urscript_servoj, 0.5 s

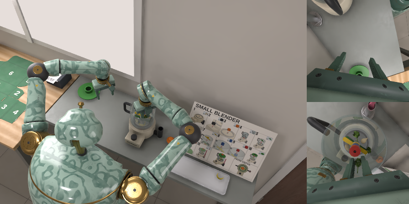R joints 121 25 -96 96 -108 109 -15, 499 -84 174, 1 0 -100, 76 -65 1, 20. L joints 135 31 -122 93 146 -92 129, 533 178 164, 0 0 -100, -77 64 0, 70. Torso joints 252. Base. Camera -243 -409 1318, 58 22 -78, 42 -91 5
servoj([2.1044, 0.4304, -1.6808, 1.6700, -1.8898, 1.9082, -0.2582]) # right
rq_move(209) # right
servoj([2.3603, 0.5445, -2.1250, 1.6273, 2.5434, -1.6070, 2.2434]) # left
rq_move(93) # left
set_torso([0.252])
set_base([0.000, 0.000, 0.0000])

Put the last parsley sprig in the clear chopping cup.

servoj([2.0791, 0.4340, -1.6858, 1.6848, -1.9027, 1.8840, -0.2374]) # right
rq_move(210) # right
set_base([0.000, 0.000, 0.0001])
